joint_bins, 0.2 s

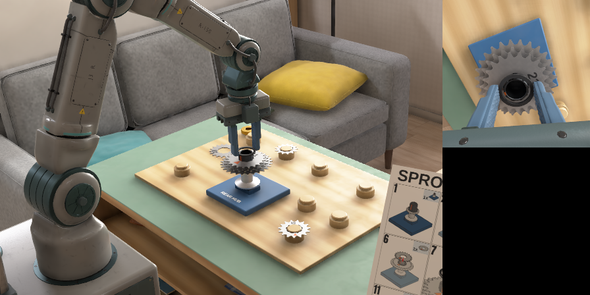R joints -5 17 -8 113 3 50 -81, 501 -18 136, 1 0 -100, 97 -25 1, 42. Torso joints 530. Base. Camera -430 -1121 850, 55 71 -44, 77 -64 -6

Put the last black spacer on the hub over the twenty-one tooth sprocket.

128 129 128 128 128 127 128 75 128 128 128 128
